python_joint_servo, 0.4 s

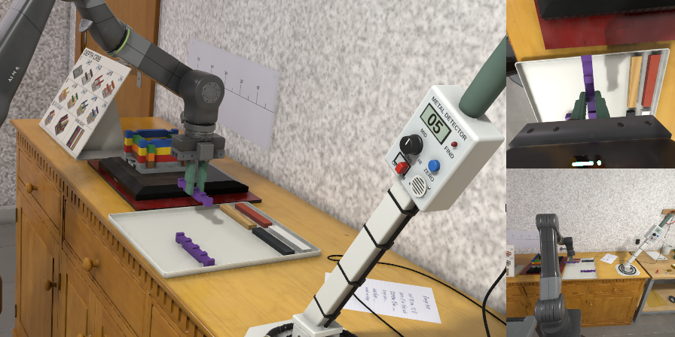R joints -6 40 78 0 62 -85, 599 -8 85, 0 0 -100, 100 2 0, 15. Torso joints 443. Base. Camera -39 -1327 559, 49 83 -27, 87 -48 10
arm.servo_j([-0.108, 0.705, 1.361, -0.006, 1.074, -1.482])
arm.gripper.move(0.015)
torso.move(0.443)
base.move(0.000, 0.000, 0.000)

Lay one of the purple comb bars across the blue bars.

arm.servo_j([-0.244, 0.683, 1.186, -0.004, 1.276, -1.347])
arm.gripper.move(0.008)
